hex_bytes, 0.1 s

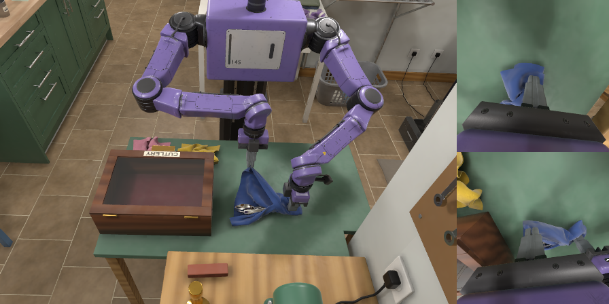R 107 821 713, 0 98 -17, 100 0 0, 2. L 251 905 593, 0 100 0, -1 0 -100, 0. Base. Camera 931, 3 73 68, 100 -4 0

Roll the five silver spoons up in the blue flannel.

800800800800800800FFF8037CD7F9800800800FFF800800800
